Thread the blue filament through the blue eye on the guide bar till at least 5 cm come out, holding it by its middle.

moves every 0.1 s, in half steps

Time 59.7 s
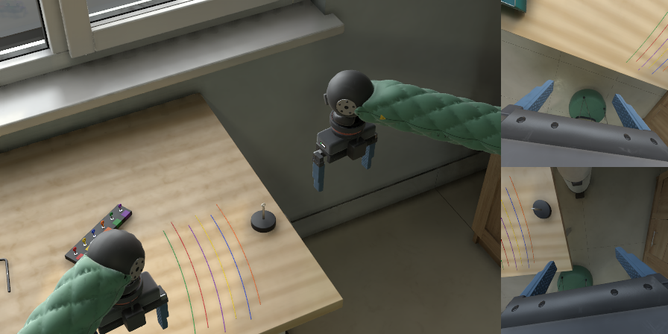C544 R542799551500600500585500553110e661757508 L444798453500600500585500553110e387759341

R501496497500500500460 L501498497
R497498497500500500460
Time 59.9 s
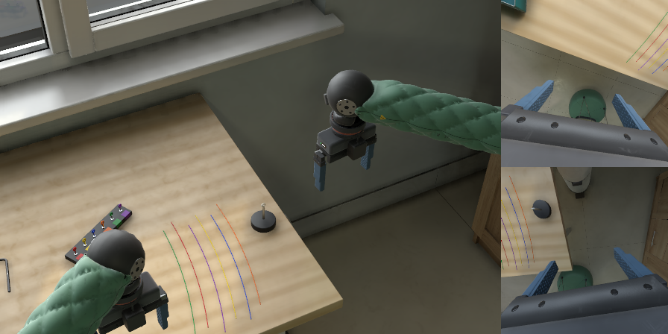C544 R542799551500600500585500553094e661757508 L444798453500600500585500553110e387759341

R490500495500500500460
R477502488500502500460
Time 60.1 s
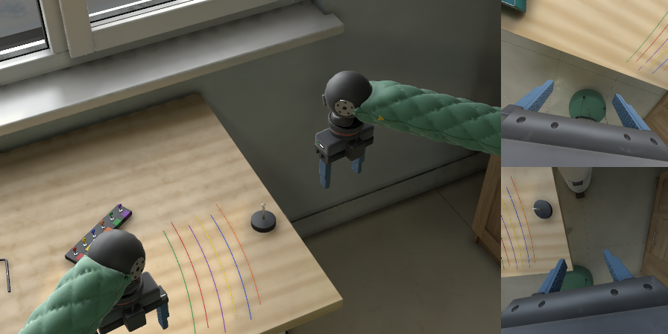C544 R541799550500600500585500553058e660758508 L444798453500600500585500553110e387759341

R463506485500504500460
R448512481500504500469
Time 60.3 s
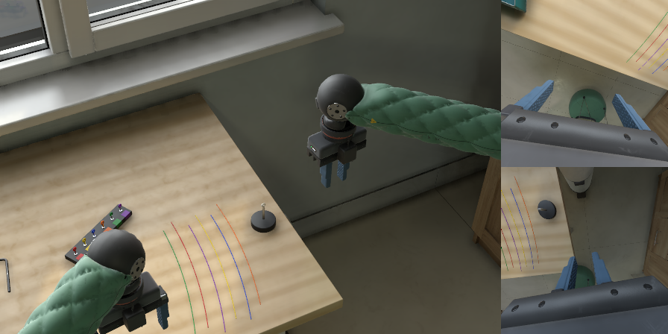C544 R537800549500600500586500552029e657758509 L444798453500600500585500553110e387759341

R433516475500506500500
R421522471502510499500
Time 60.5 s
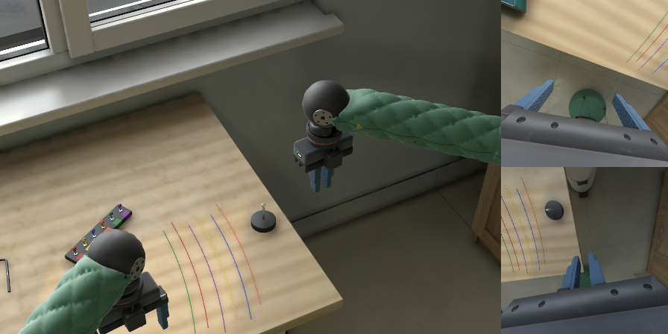C544 R528803547500600500587500549016e651759510 L444798453500600500585500553110e387759341

R411526466502512499500 L499496498
R409532466500512500500
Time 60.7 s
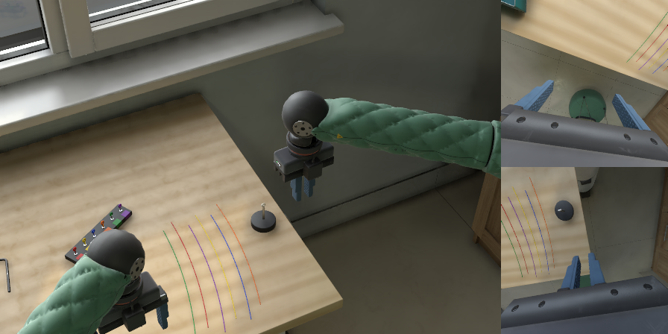C544 R519806543501600500589499545016e643760511 L444798453500600500585500553110e387759341

R409536466501512502500
R412542468501512502500
